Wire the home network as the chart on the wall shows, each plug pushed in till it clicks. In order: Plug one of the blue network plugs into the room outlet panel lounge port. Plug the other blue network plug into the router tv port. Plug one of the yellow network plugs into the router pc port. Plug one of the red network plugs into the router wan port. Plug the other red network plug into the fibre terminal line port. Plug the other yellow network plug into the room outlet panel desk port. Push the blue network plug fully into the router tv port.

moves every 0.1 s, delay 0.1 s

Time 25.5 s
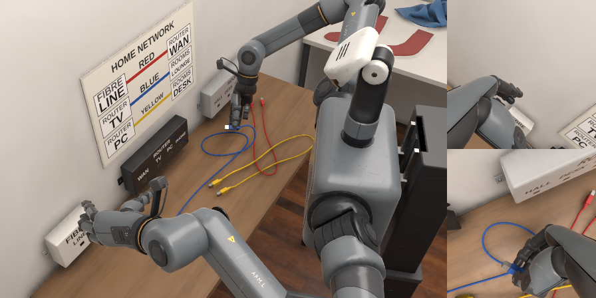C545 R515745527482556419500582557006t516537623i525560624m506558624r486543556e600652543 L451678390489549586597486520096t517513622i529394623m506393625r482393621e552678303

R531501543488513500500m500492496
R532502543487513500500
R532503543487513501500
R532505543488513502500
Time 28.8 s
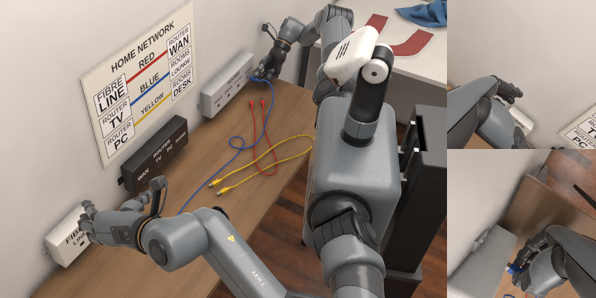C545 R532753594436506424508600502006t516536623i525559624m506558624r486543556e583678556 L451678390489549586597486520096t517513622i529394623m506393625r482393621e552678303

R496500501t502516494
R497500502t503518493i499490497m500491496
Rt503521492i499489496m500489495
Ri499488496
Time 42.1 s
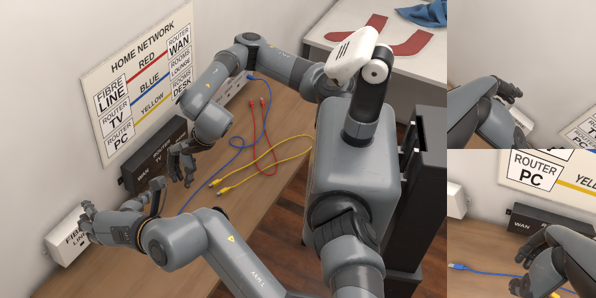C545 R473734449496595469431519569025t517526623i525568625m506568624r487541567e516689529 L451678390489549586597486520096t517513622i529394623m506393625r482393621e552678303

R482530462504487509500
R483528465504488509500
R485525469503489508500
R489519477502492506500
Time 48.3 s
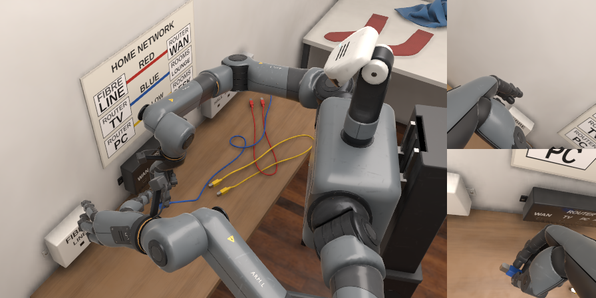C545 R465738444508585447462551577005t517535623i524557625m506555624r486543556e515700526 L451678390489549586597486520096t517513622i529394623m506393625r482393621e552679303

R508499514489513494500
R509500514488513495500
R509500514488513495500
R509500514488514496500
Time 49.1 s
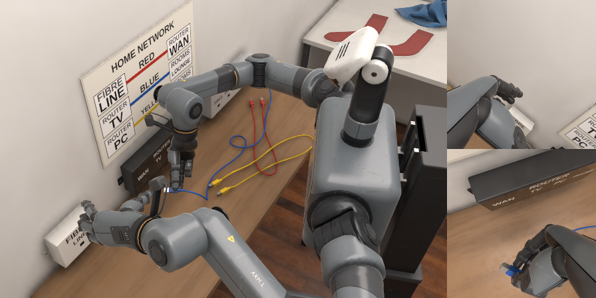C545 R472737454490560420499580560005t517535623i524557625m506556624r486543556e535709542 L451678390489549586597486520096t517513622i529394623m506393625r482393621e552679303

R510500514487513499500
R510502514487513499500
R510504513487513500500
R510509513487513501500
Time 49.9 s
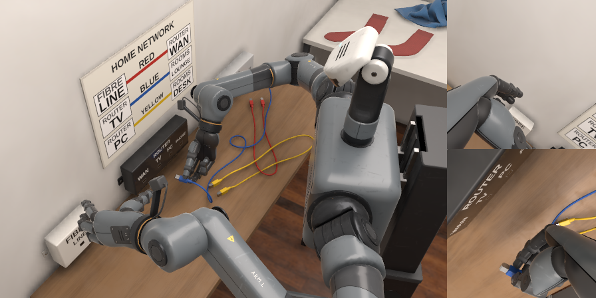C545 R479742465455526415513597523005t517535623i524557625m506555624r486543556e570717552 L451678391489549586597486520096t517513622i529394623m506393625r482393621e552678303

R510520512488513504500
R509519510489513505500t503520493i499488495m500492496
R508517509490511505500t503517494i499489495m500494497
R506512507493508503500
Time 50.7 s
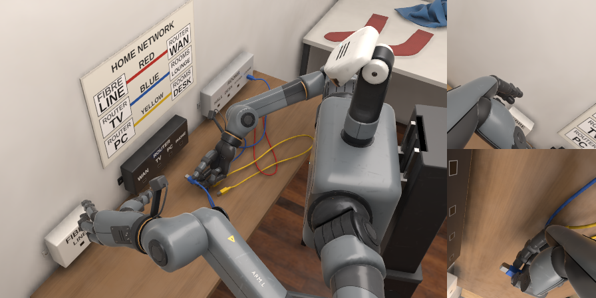C545 R484752472433502425506600497005t517535623i524557625m506555624r486543556e591721549 L451678390489549586597486520096t517513622i529394623m506393625r482393621e552678303

hold
hold
R494500504501499499500
R487501509502498498500
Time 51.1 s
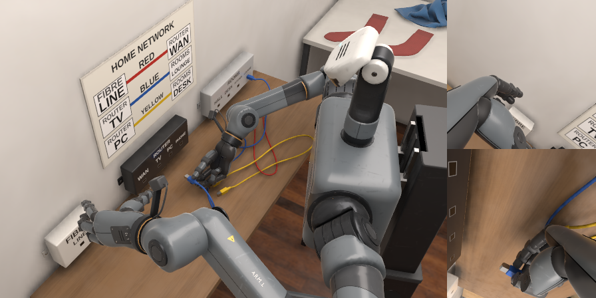C545 R483753472433502426506600497005t517535623i524557625m506555624r486543556e590721549 L451678390489549586597486520096t517513622i529394623m506393625r482393621e552678303

R481501512503498498500
R478502515504498498500
R477502515505498498500
R478501514505498498500
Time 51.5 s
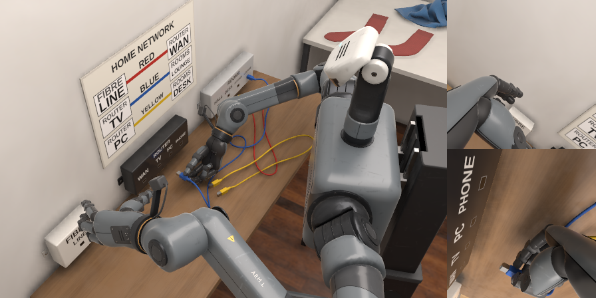C545 R475753478435508424509600503005t517535623i524557625m506555624r486543556e582721550 L451678391489549586597486520096t517513622i529394623m506393625r482393621e552678303

R482500512503499498500
R486501510
R489501508501500500500
R491500506501500500500
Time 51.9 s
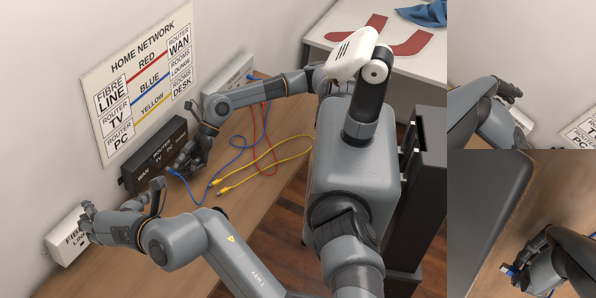C545 R468754483437512424511599506005t517535623i524557625m506555624r486543556e576722550 L451678390489549586597486520096t517513622i529394623m506393625r482393621e552678303

R493499504
R494500504
R494500504
R495500503
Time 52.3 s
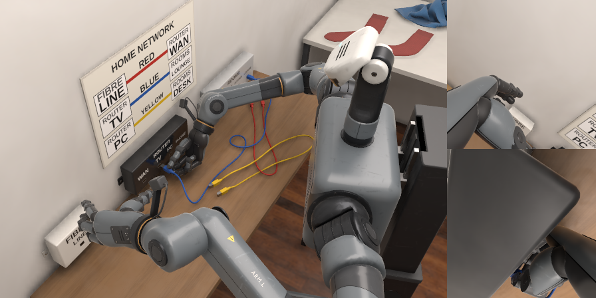C545 R465754485437513424512599507005t517535623i524557625m506555624r486543556e574723549 L451678390489549586597486520096t517513622i529394623m506393625r482393621e552678303

R496500502
R497500502
R497499502t503518494i499488495
R497499502t503520492i499486494m500492496
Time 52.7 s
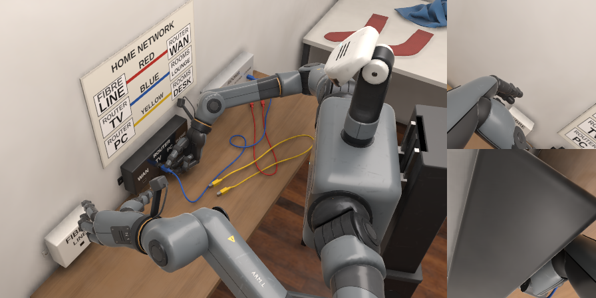C545 R463754485437513424512599507005t517535623i524557625m506555624r486543556e573723549 L451678390489549586597486520096t517513622i529394623m506393625r482393621e552678303

R497500502t504523492i499485494m500491496
Rt504524490i499485493m500490495
hold
hold
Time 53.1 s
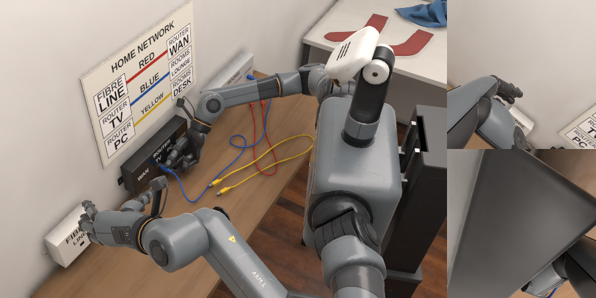C545 R463754486437513424512599507005t516535623i524557625m506555624r486543556e573723549 L451678390489549586597486520096t517513622i529394623m506393625r482393621e552678303

R497499502t505528488i499482492m500488494
R496500503t505530486i499484493m500487493
R495500503
hold
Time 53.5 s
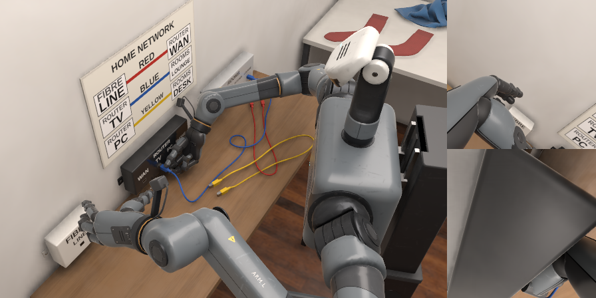C545 R463754486436513424511599507004t516536623i524557624m506556624r486543556e573723549 L451678390489549586597486520096t517513622i529394623m506393625r482393621e552678303

R497499503
R499500502t504523491i499487495m500490495
R499500501t501508498i500496499m500496499
Rt500499500i500501500m500501500
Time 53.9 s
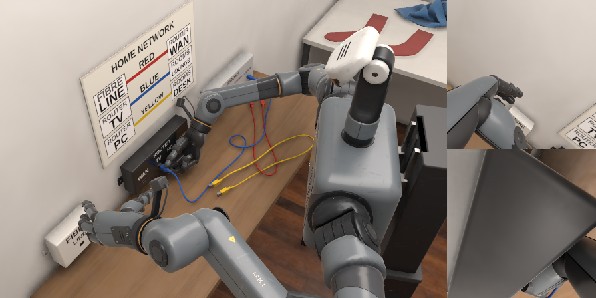C545 R463754486436513424511599507004t516536623i524557625m506556624r486543556e573723549 L451678390489549586597486520096t517513622i529394623m506393625r482393621e552678303

Rt500499500i500501500
Rt500498500i500502500m500502500
Rt500498500i500502500m500503500
Rt500495500i500505500m500507500r500499502
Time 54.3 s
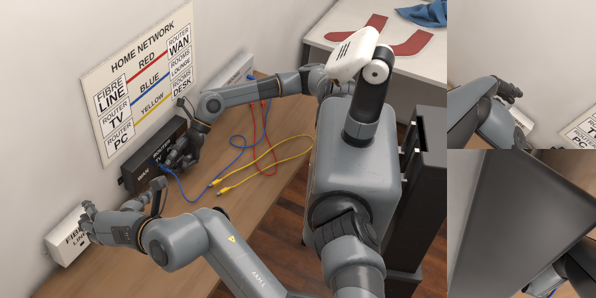C545 R463754486436513424511599507009t516533623i525560625m506558624r486543556e573723549 L451678390489549586597486520096t517513622i529394623m506393625r482393621e552678303

Rt501496500m500508500r500499505
Rr500498508
Rm500502500r500498507
Rr500499505
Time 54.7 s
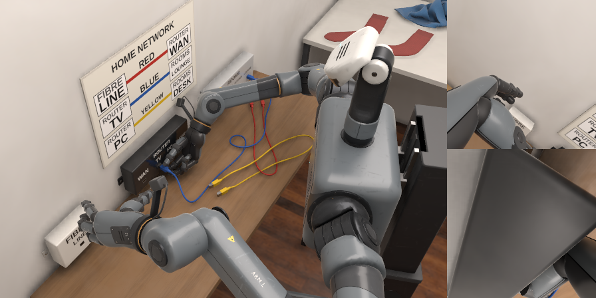C545 R462754486436513424511599507019t516529623i525564625m506566624r487541562e573723549 L451678390489549586597486520096t517513622i529394623m506393625r482393621e552678303

R501500500498503499500m500499500r500500503
R501500499497507499500
R502501497497511500500
R502501496496513500500
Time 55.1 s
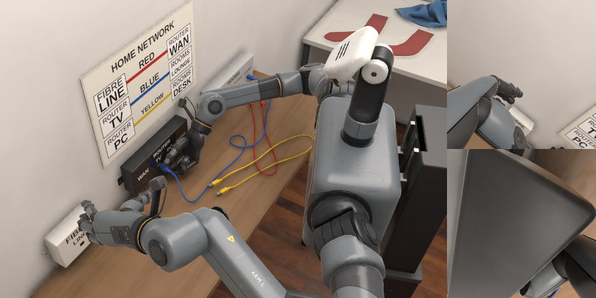C545 R462754486430511429512599504019t517529623i525564625m506565624r487540566e575723549 L451678391489549586597486520096t517513622i529394623m506393625r482393621e552678303

R503501496496514500500
R503500496496514500500
R502500497497511501500
R501500498498507501500
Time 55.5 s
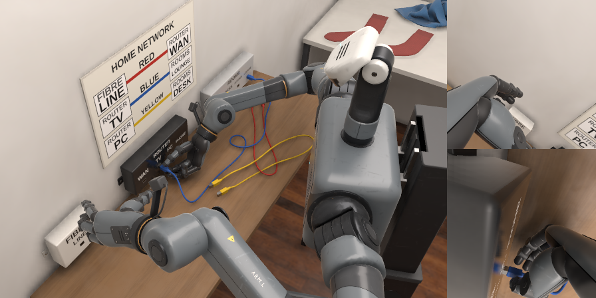C545 R463754485417507444511599496019t517529623i525564625m506565624r487540566e578722549 L451678390489549586597486520096t517513622i529394623m506393625r482393621e552678303

hold
hold
R500500500500500500500
Rt500504500i499494499m500495500
hold
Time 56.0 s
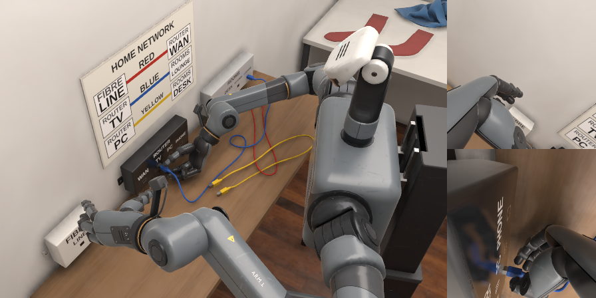C545 R463754484415506448510599494019t517529623i525564625m506565624r487540566e578723549 L451678391489549586597486520096t517513622i529394623m506393625r482393621e552678303

Rt500504500i499494500
Rt500504500i500496500m500495500
Rt500504500i500496500m500495500
Rt500499500i500499500m500495500
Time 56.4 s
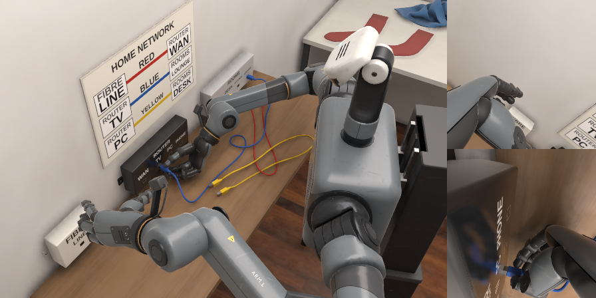C545 R463754484415506448510599494009t516533624i524558625m506559625r487540566e578723549 L451678390489549586597486520096t517513622i529394623m506393625r482393621e552678303

Rt501506498i500497499m500498499
Rt502519494i499491497m500493496r500500498
Rt504530487i499486494m500489493r500500497
R500500500t504531486i499485494m500487493
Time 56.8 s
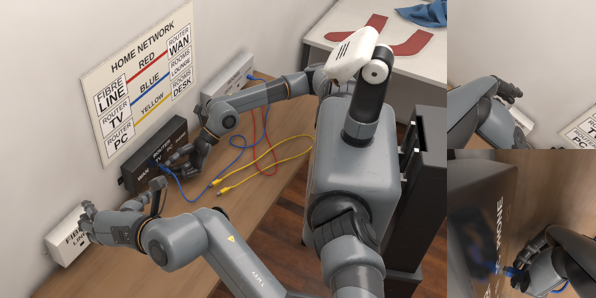C545 R463754484415506448510599494006t516534623i524557625m506557624r487541565e578723549 L451678390489549586597486520096t517513622i529394623m506393625r482393621e552678303

Rt505531486i499484493m500486492r500500497
Rr500500497
hold
Rt505531486i499483493m500485493r500500497
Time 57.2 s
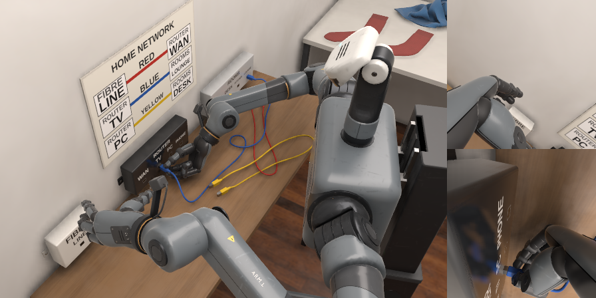C545 R463754484415506448510599494005t516535623i524556624m506557624r487541561e578723549 L451678390489549586597486520096t517513622i529394623m506393625r482393621e552678303

hold
R499500500t505533485i499482493m500484492r500501497
R498499502
R496499503
R494498504t506534484i498481492m500483491r500501498
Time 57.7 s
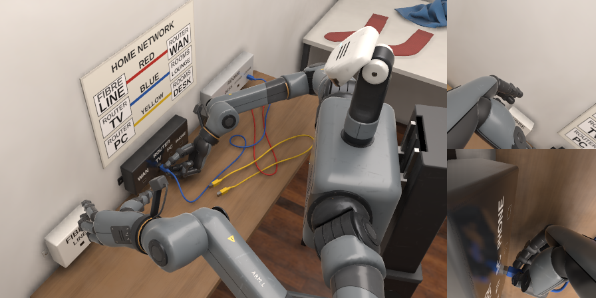C545 R463754485415506448510599494005t515535623i524556625m506557624r487541558e578723549 L451678390489549586597486520096t517513622i529394623m506393625r482393621e552678303

R492497505
R491497505500501500500
R490497505
R489497503
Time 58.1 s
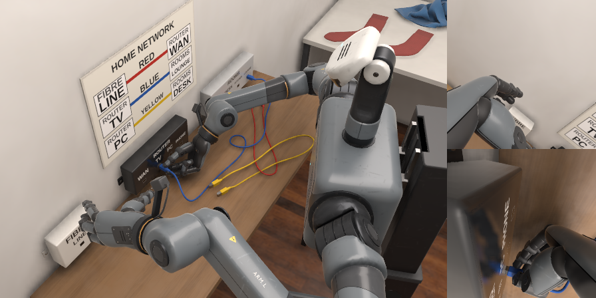C545 R462754485415507448511599494005t515536623i524557625m506557624r486542556e577723549 L452678390489549586597487520096t517513622i529394623m506393625r482393621e552678303

R489498502
R490498501
hold
R491498503
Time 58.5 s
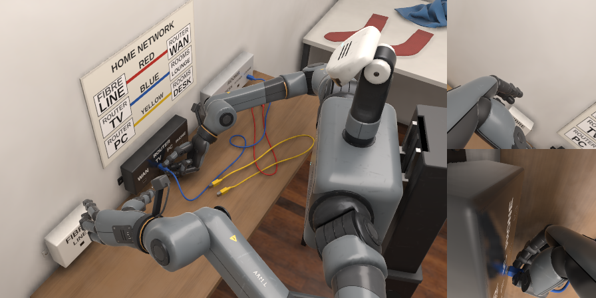C545 R462754485415507448512599494005t515536623i524557625m506557624r486542556e576723549 L452678391489549586597487520096t517513622i529394623m506393625r482393621e552678303

hold
hold
hold
R494498501
R496499500
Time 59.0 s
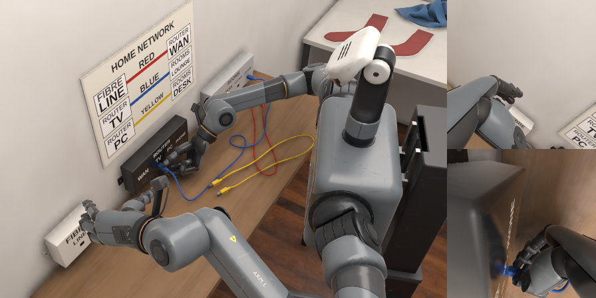C545 R461754485415507448512599494005t515536623i524557625m506557625r486542556e576723549 L452678390489549586597487520096t517513622i529394623m506393625r482393621e552678303

R499500499
R501501498
R502501497
R503501497
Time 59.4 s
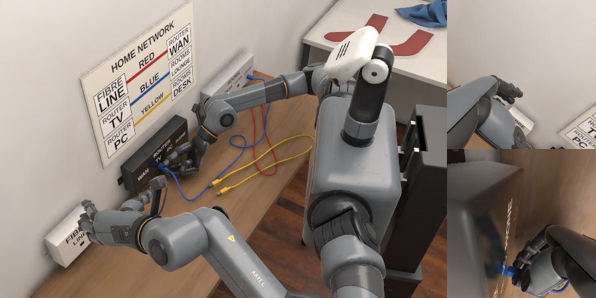C545 R462754485415506448511599494005t516535623i524556625m506557624r486542556e577723549 L451678391489549586597486520096t517513622i529394623m506393625r482393621e552678303

hold
hold
R501500498
R499500499t505534485r500501500
Rt504524490i499488494m500490494r500500502
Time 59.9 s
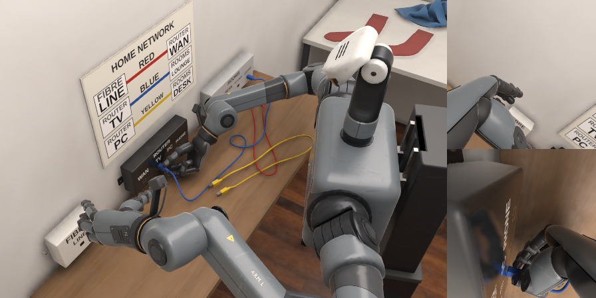C545 R462754485415506448510599494005t516535623i524556625m506557624r486542556e577723549 L451678391489549586597486520096t517513622i529394623m506393625r482393621e552678303

Rt502506497i500503499m500502498r500498506
Rt501492500i501511500m500510500r500498506
Rt501490501i501511500m500511501r500499505
Rt501489501i501509500m500510501r500500506
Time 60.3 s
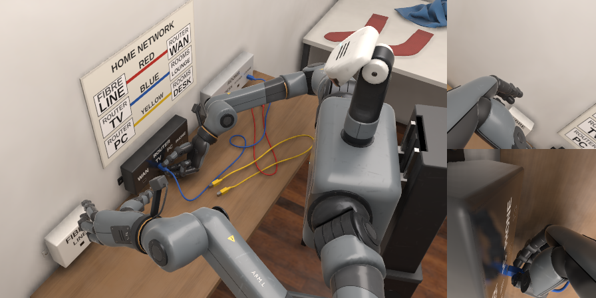C545 R461754485415506448511599494013t517532623i525562625m506562624r487541562e577723549 L451678390489549586597486520096t517513622i529394623m506393625r482393621e552678303

Rt500494501i500503500m500504501
Rt500499500
R501500501m500499500r500500501
R505500503
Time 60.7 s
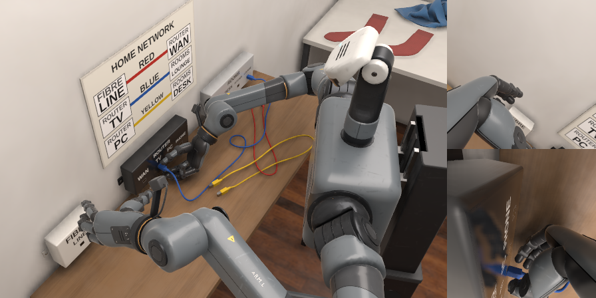C545 R461754485415506448511599494027t517525624i525568625m506569625r487541567e577723549 L451678390489549586597486520096t517513622i529394623m506393625r482393621e552678303

R509499505
R514497506
R518496505
R522492502
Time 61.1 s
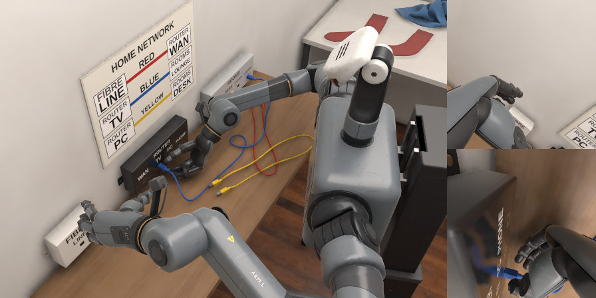C545 R466754487415506448511599494026t517525624i525568625m506568625r487541567e583719551 L451678390489549586597486520096t517513622i529394623m506393625r482393621e552678303

R525487498
R526482494
R525481493
R520486494
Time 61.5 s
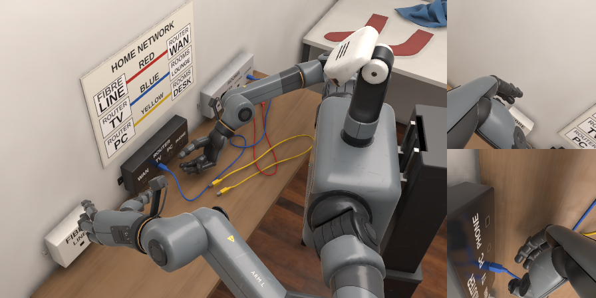C545 R477747486415506448511599494026t517526624i525568625m506568625r487541567e591709553 L451678391489549586597486520096t517513622i529394623m506393625r482393621e552678303

R513491496
R505495498
hold
R500500500
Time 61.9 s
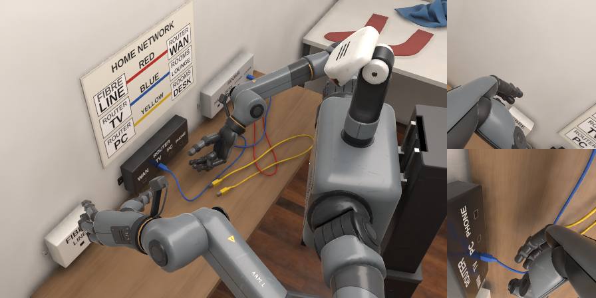C545 R482744484415506448511599494026t517526624i525568625m506568625r487541567e594706554 L451678390489549586597486520096t517513622i529394623m506393625r482393621e552678303

hold
R500499499 L501500499
R498496498502497499500 L503500493496501499500
R495492497505494497500 L506501485492502497500
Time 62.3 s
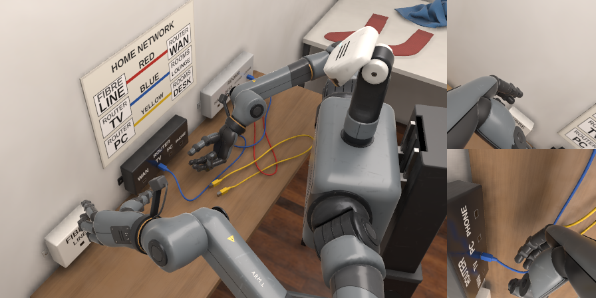C545 R482744484415506448511599494026t517526624i525568625m506568625r487541567e593706554 L451678390489550586597486520096t517513622i529394623m506393625r482393621e553679303

R492489496508491496500 L509501478489503495500
R490486495510489496500 L511502474487504494500
R489484494511488496500 L512502471485505494500
R489483493512487496500 L512502471484505494500
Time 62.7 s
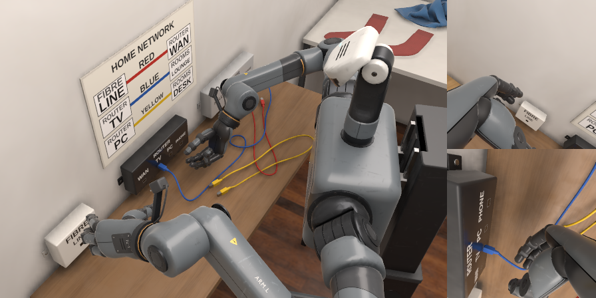C545 R479739482424518438516598509026t517526624i525568625m506568625r487541567e582704556 L456679380497564577597483518096t517513622i529394623m506393625r482393621e554680303

R488483493512487496500 L513503470484505494500
R488483493512488497500 L513503470484506494500
R489484493512488498500 L512503470484506494500
R489484492512488499500 L512503471483505494500e499492501
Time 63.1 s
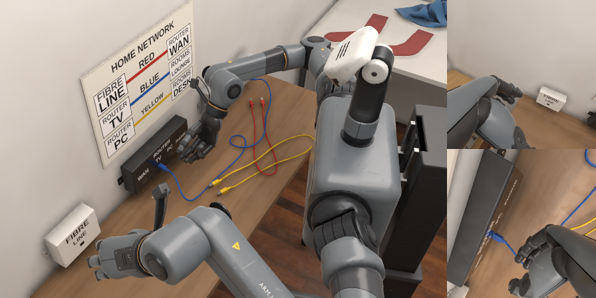C545 R474732479437534430517594530026t517526624i525568625m506568625r487541567e567703555 L461681366508580560596479515096t517513622i529394623m506393625r482393621e553680303

R490485493511489500500 L512502474484504494500
R492487495510490501500 L510502478487504495500
R494491496507493501500 L507502484491503497500
R496494497504496500500 L504501489494502498500
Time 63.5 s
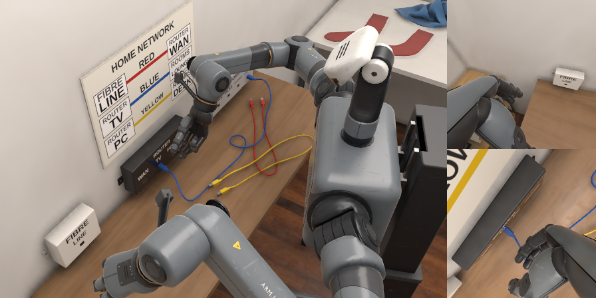C545 R470727476449545427511588546026t517526624i525568625m506568625r487541567e556702554 L466683355517589541596475514096t517513622i529394623m506393625r482393621e553678303

R499497498502498500500
R500499500 L501500499
hold
hold
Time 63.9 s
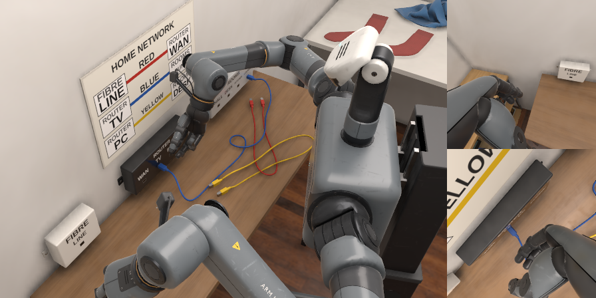C545 R470726476451547427510586549026t517526624i525568625m506568625r487541567e555701553 L467683353519591538596474514096t517513622i529394623m506393625r482393621e553678303

B499500500
B490500500
B476500500
B465500499
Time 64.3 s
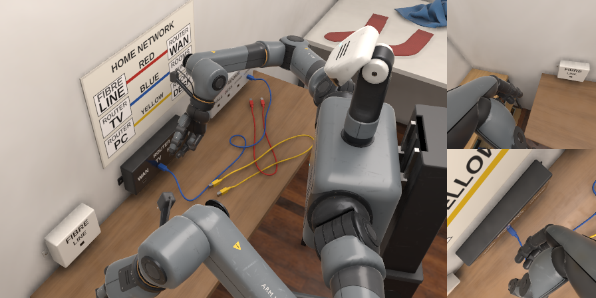C545 R471726475451547427511587549026t517526624i525568625m506568625r487541567e559701552 L468683353520591538595473514096t517513622i529394623m506393625r482393621e558678302

B464500499
B473500499
B488500498
B499500491
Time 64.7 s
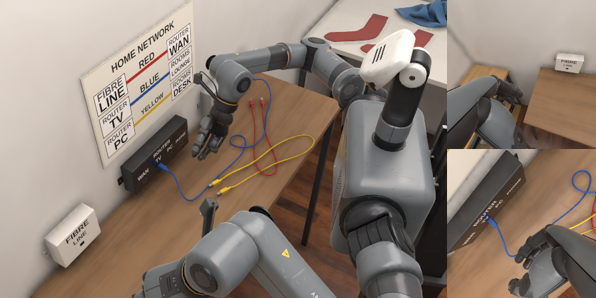C545 R488725472450547427509587549026t517526624i525568625m506568625r487541567e571701550 L485682349518591538596475514096t517513622i529394623m506393625r482393621e569678300

B502500479
L496501502 B501500464
R505498501 B500500452
L506497501 B499500442
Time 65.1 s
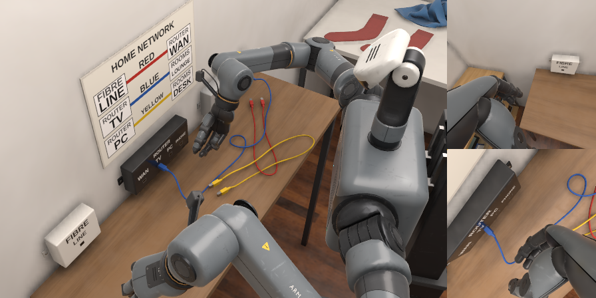C545 R488726481446547431514586548026t517526624i525568625m506568625r487541567e582701553 L476683359522590536596474507096t517513622i529394623m506393625r482393621e557678304

B499500435
R498501501 L497501502 B500500429
B501500425
R500500501 B500500423
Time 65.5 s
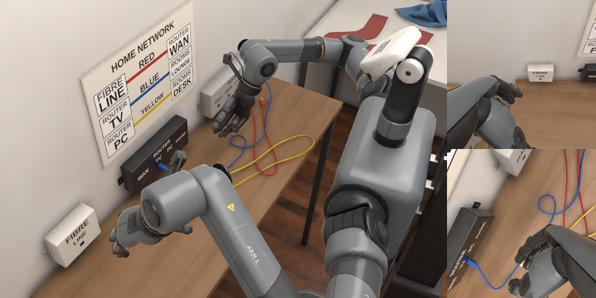C545 R503726502433547443523587545026t517526624i525568625m506568625r487541567e610701553 L467683385529591531596474488096t517513622i529394623m506393625r482393621e533678315

B500500424
B500500429
B500500435
B500500444
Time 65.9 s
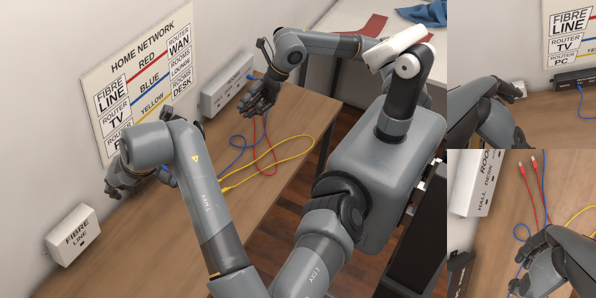C545 R523726522422547459532587538026t517526624i525568625m506568625r487541567e638701548 L462683415535591524591474467096t517513622i529394623m506393625r482393621e511678332

R499500499 B500500455
L500500498 B500500467
B500500480
R499500499
